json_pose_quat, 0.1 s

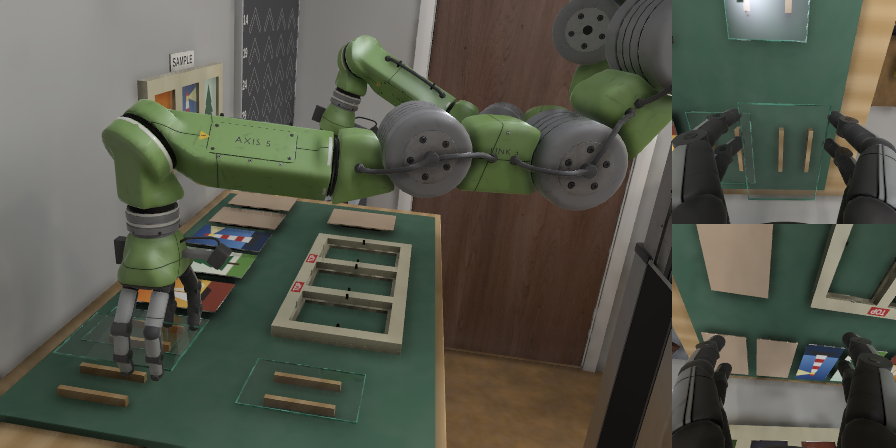R 550 -280 149, 27 5 -96, -17 99 0, 126, tips 18 -74 147, 18 74 147, -18 74 147, -18 -74 147. L 636 321 80, -4 1 -100, 0 100 1, 96, tips 18 57 147, 18 -56 147, -18 -56 147, -18 56 147. Base. Camera 352 924 489, 12 -93 -35, -99 -15 7
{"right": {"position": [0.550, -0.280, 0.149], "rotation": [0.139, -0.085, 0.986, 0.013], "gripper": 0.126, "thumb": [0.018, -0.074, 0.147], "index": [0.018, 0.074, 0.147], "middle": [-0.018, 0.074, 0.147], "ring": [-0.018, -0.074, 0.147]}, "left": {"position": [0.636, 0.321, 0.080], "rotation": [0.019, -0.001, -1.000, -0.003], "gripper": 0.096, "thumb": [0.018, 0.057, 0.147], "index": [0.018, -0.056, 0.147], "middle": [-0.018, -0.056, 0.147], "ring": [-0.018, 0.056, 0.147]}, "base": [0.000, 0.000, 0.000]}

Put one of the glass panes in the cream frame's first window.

{"left": {"position": [0.610, 0.296, 0.080], "rotation": [0.027, -0.001, -1.000, 0.001], "gripper": 0.082, "thumb": [0.018, 0.054, 0.147], "index": [0.018, -0.049, 0.148], "middle": [-0.018, -0.049, 0.147], "ring": [-0.018, 0.049, 0.147]}}
